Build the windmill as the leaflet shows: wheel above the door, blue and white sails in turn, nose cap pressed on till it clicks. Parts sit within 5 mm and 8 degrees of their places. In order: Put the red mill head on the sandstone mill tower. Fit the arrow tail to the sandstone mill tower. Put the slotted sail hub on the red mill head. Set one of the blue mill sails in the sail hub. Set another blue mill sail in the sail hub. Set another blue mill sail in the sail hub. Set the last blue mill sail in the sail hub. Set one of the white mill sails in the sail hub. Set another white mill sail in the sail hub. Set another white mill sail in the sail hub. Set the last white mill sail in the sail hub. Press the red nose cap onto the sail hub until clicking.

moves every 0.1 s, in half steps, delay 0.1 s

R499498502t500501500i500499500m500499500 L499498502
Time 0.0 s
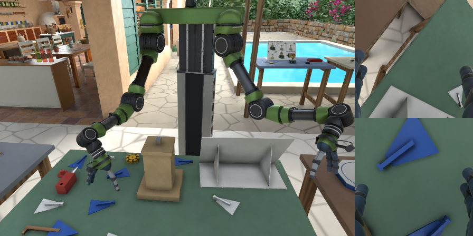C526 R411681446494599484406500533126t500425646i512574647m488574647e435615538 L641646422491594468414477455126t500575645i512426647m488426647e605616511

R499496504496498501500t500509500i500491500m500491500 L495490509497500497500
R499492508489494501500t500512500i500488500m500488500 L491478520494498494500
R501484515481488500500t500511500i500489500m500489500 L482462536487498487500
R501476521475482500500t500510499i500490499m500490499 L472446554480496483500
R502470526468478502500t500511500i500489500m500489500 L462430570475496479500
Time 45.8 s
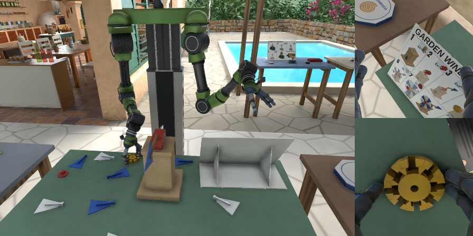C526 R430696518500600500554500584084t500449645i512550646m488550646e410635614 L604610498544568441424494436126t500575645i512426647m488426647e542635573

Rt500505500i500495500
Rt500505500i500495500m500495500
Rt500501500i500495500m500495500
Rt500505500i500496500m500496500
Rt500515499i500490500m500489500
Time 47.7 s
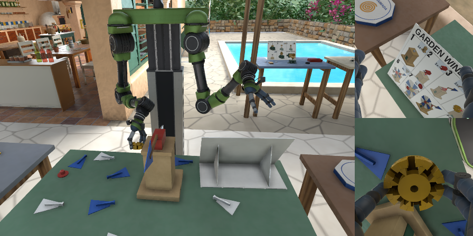C526 R440671516489596475548527584070t500456645i512544646m488544646e403634612 L604610499544568441424494436126t500575645i512426647m488426647e542635573

R564448491455488515500
R564448491455488515500
R564448491455488515500
R566448492455488515500
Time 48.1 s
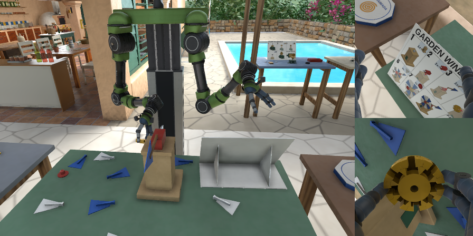C526 R450662514483586451539551577070t500456645i512544646m488544646e400634608 L604610499544568441424494436126t500575645i512426647m488426647e542635573

R566448492455488515500
R565448494455488515500
R563448493455488515500
R563448493453488514500
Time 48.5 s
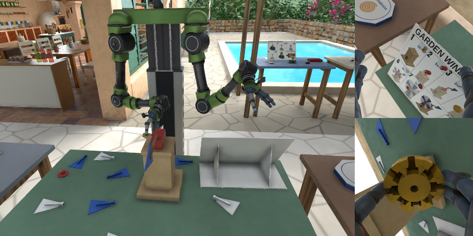C526 R461653512480569431529572563070t500456645i512544646m488544646e402635603 L604610498544568441424494436126t500575645i512426647m488426647e542635573

R563448493455488515500
R563448493455488515500
R563448495455488515500
R563448495453488514500
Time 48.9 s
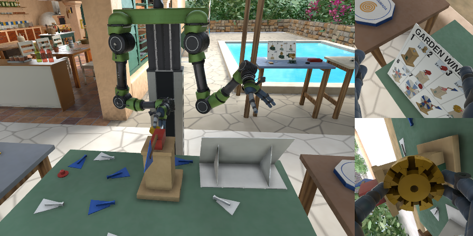C526 R472644510480548414519588544070t500456645i512544646m488544646e406636599 L604610498544568441424494436126t500575645i512426647m488426647e542635573

R563448493453490514500
R564450490455488517500
R566450486455488517500
R557458474461488517500
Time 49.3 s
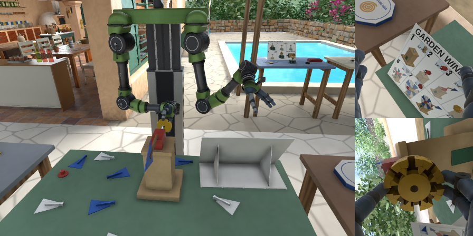C526 R482635508483522404509597521070t500456645i512544646m488544646e413637596 L604610499544568441424494436126t500575645i512426647m488426647e542635573

R543466457468490513500
R525478456480492508500
R511488468
R502494486496498501500
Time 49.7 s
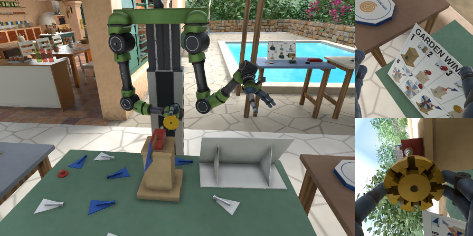C526 R491629503487502401500600502070t500456645i512544646m488544646e419637593 L604610498544568441424494436126t500575645i512426647m488426647e542635573

hold
hold
hold
R484498497503498499500
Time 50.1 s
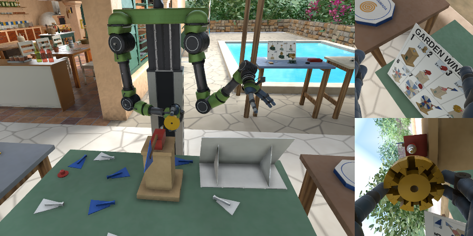C526 R491628501488500401500600500070t500456645i512544646m488544646e420637593 L604610499544568441424494436126t500575645i512426647m488426647e542635573

R469498492504496499500
R456498488504494499500
R452496486504492499500
R450498486504492499500
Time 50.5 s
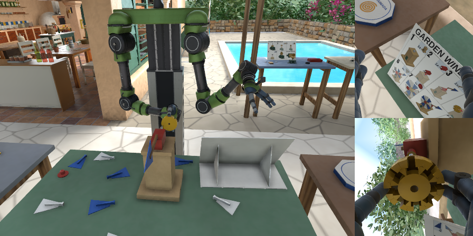C526 R487628499490503401500600503070t500456645i512544646m488544646e417637594 L604610498544568441424494436126t500575645i512426647m488426647e542635573

R454496487507492498500
R465496484507492498500
R478496484507492498500
R489496484
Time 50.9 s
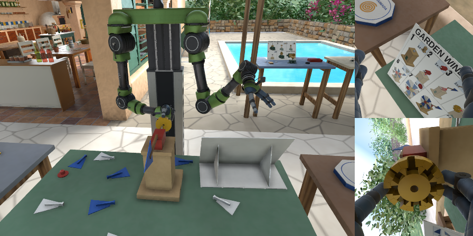C526 R481628496495506400501600506070t500456645i512544646m488544646e411637598 L604610498544568441424494436126t500575645i512426647m488426647e542635573

R492498485
R496498488
R497498491
R497498495
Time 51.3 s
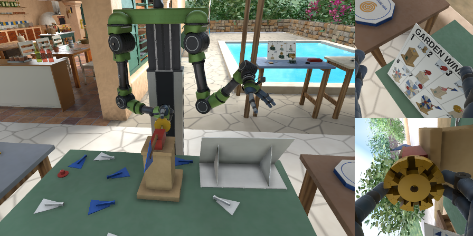C526 R480628493497508400501600508070t500456645i512544646m488544646e410637599 L604610498544568441424494436126t500575645i512426647m488426647e542635573

R499500497
hold
R501502498
R501502498497504501500
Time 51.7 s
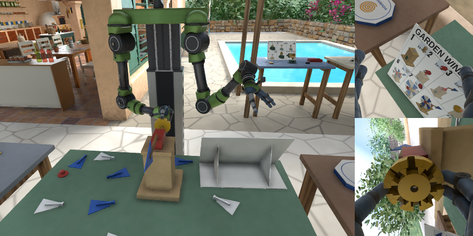C526 R480628493497508400501600508070t500456645i512544646m488544646e411637599 L604610498544568441424494436126t500575645i512426647m488426647e542635573

R501502498493508502500
R501502498489512501500
R501502498487512500500
R499500497
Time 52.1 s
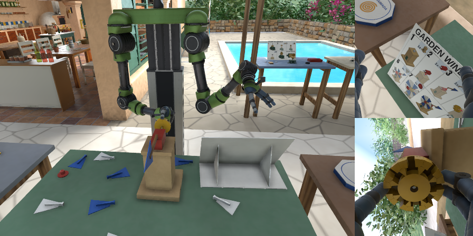C526 R480628492492504400501600504070t500456645i512544646m488544646e413637597 L604610499544568441424494436126t500575645i512426647m488426647e542635573

R497500497496506501500
R497498497
hold
hold
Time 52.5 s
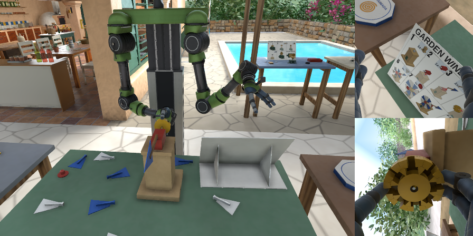C526 R480628491489501401500600501070t500456645i512544646m488544646e415637596 L604610498544568441424494436126t500575645i512426647m488426647e542635573

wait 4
R497498503
hold
hold
R497498497
R496498492
R496498488
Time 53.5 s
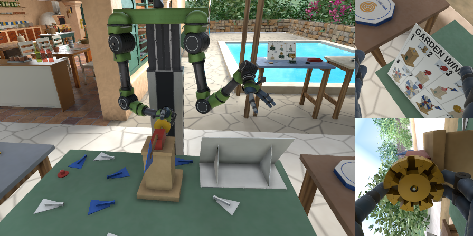C526 R480628491489501401500600501070t500456645i512544646m488544646e415637596 L604610498544568441424494436126t500575645i512426647m488426647e542635573

R496498488
R497498491
hold
R497498497
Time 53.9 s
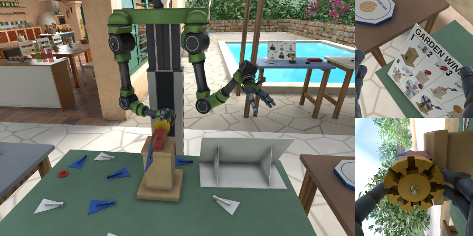C526 R479628489489501401500600501070t500456645i512544646m488544646e416637595 L604610498544568441424494436126t500575645i512426647m488426647e542635573

hold
R498498499
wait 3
R497500501t500519498i500484498m500483498
Rt500507500i500494500m500494500
R499500504t500499500i500501500m500501500
Rt500498500i500502500m500502500
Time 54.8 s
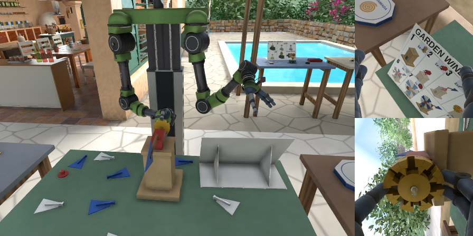C526 R479628488489501401500600501074t500454645i512545646m488545647e416637595 L604610499544568441424494436126t500575645i512426647m488426647e542635573

R498498506t500497500i500503500m500503500
R498498508t500496500i500504500m500504500
R498498518t500487500i500511500m500511500
R500498532500498500500t500487500i500512500m500512500
R492500550505492504500t500491500i500509500
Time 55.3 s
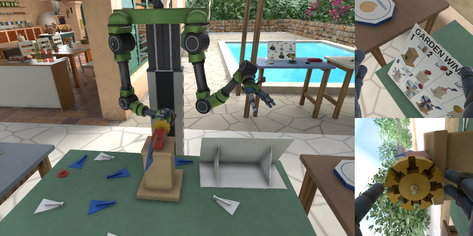C526 R479628490489501401500600501090t500446645i512553647m488553647e416637595 L604610498544568441424494436126t500575645i512426647m488426647e542635573

R485502560511486510500
R484500549511486510500
hold
hold
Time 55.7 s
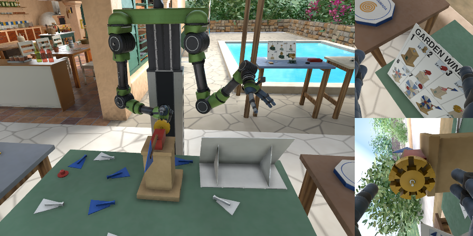C526 R478629498495506400496600506101t500440645i512559647m488559647e408636600 L604610499544568441424494436126t500575645i512426647m488426647e542635573

R499500504
hold
hold
hold
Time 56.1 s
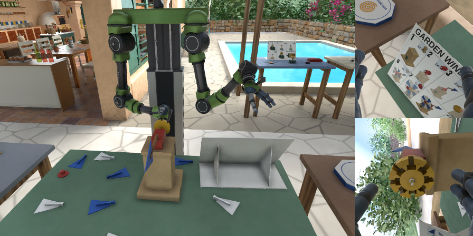C526 R478629498496507400495600507101t500440645i512559647m488559647e406636601 L604610498544568441424494436126t500575645i512426647m488426647e542635573

R478502495508490507500t500505500i500496500m500496500
R462504488519478513500t500513500i500488500m500488500
R444508486526470517500t500513500m500488500
R440508491530466516500t500513500i500488500m500488500
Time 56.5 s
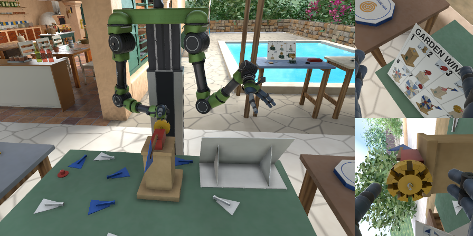C526 R475630496502512401490599512086t500448645i512552647m488552647e403635604 L604610498544568441424494436126t500575645i512426647m488426647e542635573

R438510497533466515500t500512500i500488500m500488500
R439510501535468514500t500512500i500488500m500488500
R440510504537470510500t500512500i500488500m500488500
R437510505540472507500t500512500i500488500m500488500
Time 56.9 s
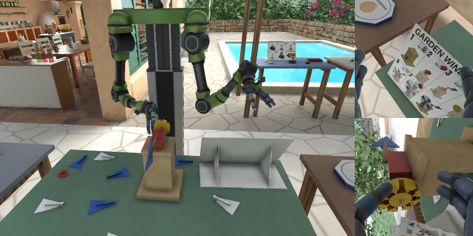C526 R465632495518531407478594527058t500463645i512538647m488538647e397632618 L604610499544568441424494436126t500575645i512426647m488426647e542635573

R432512503541476505500t500512500i500488500m500488500
R422516500543482504500t500512500i500488500m500488500
R411522496546488502500t500510500i500488500m500488500
R399530494547494503500t500505499i500495499m500496499
